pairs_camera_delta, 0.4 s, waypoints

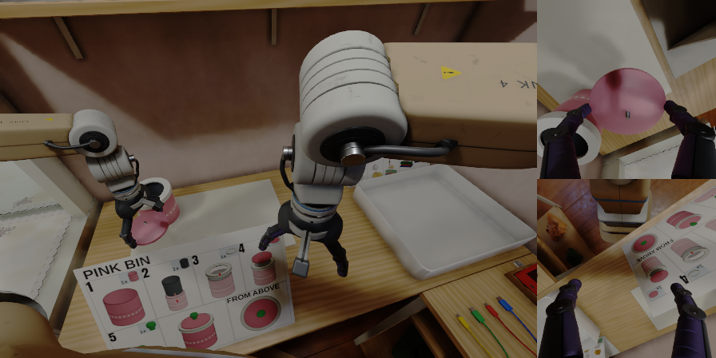R 59 142 391, 0 71 70, -95 -23 23, 126, tips 0 -74 146, 0 74 147. L -347 131 615, -9 69 72, -24 68 -69, 104, tips 0 62 146, 0 -58 147. Base. Camera 679, 0 -71 -70

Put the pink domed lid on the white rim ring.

R: position x=+0 y=+0 z=+0 rotation rx=+0.1 ry=+0.0 rz=+0.0 | L: position x=-30 y=-91 z=+28 rotation rx=-0.4 ry=+0.0 rz=+0.7 grip=-14 thumb thumb_x=+0 thumb_y=-14 thumb_z=+1 index index_x=+0 index_y=+23 index_z=+1 | base forward=+0 left=+0 turn_left=+0.0
